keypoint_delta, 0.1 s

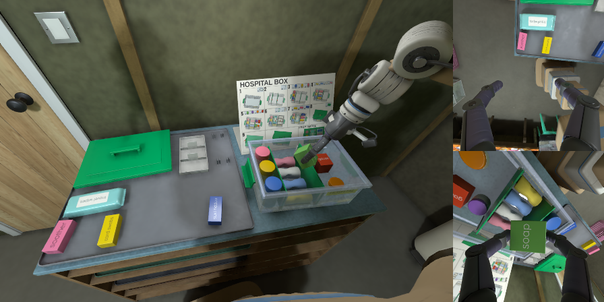R 243 400 372, -32 95 4, -65 -19 -74, 55, tips 0 -35 146, 0 36 147. L -440 215 143, 0 100 0, 95 0 31, 91, tips 0 54 146, 0 -53 147. Base. Head -18 46. Camera 599, 0 72 69, 100 0 0

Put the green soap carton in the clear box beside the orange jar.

R502501502493498483508500510t500509498i500486497 L499500500505500501497501499t500501500i500500500 B500500500 E500500
